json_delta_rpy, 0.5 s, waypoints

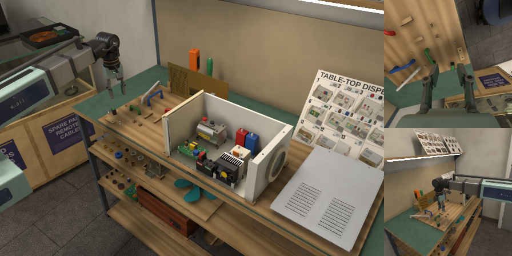R 657 76 151, 0 0 -100, -94 34 0, 42. Base. Camera -33 -926 829, 61 52 -60, 63 -77 -2

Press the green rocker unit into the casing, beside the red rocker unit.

{"arm": {"position": {"x": 3.3, "y": 63.3, "z": -65.3}, "rotation": {"roll": 0.4, "pitch": 0.0, "yaw": 0.1}}, "base": {"forward": -0.2, "left": 0.0, "turn_left": 0.0}}
